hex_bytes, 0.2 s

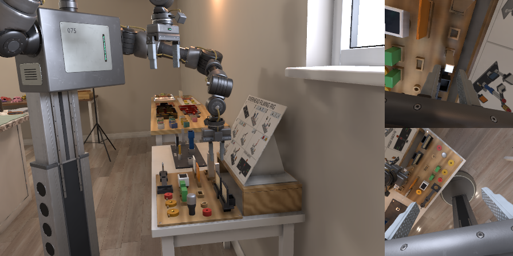R -87 3 1048, 0 100 0, -54 0 -84, 110. L 80 378 1238, 0 100 0, 99 0 12, 30. Base. Camera 512, -1 20 98, 100 4 0

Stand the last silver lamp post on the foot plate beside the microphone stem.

8008008008008008000007FB8098CE800800800BB1800800800
